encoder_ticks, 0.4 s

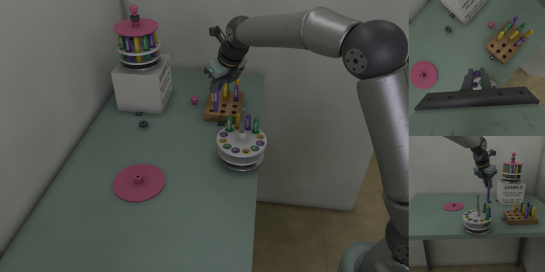R joints 33 23 -14 87 9 45 -8, 496 -435 211, 31 -29 -90, -67 -74 1, 15. Torso joints 464. Base. Camera 378 486 767, 13 -77 -62, -99 -15 -2
2427,2315,1887,3036,2151,2562,1960,15,464,0,0,2048

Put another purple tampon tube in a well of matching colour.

2338,2168,1869,3260,2081,2486,2056,14,464,0,0,2048
